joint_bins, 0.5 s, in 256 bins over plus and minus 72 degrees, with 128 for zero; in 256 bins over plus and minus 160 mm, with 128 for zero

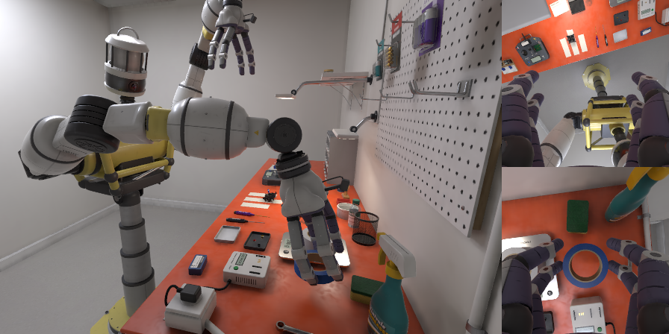R joints 110 12 -123 46 116 -65 112, 1062 -240 948, 37 4 -93, 11 -99 0, 94, tips 29 -60 235, 29 60 235, -29 66 235, -29 -66 235. L joints 164 11 -133 59 -21 115 -59, 535 200 1499, 0 0 -100, -7 -100 0, 202, tips 29 117 235, 29 -117 234, -29 -117 234, -29 117 234. Torso joints 509. Camera 1146 -841 1333, -44 87 -24, 89 45 0

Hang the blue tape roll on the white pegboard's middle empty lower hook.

143 145 128 171 95 156 164 119 128 128 128 128 128 128 128 123 127 128 132 128 128 128 128 128 128 128 128 255 128 128 128 128 128 128 128 128 128 128 128 128 128
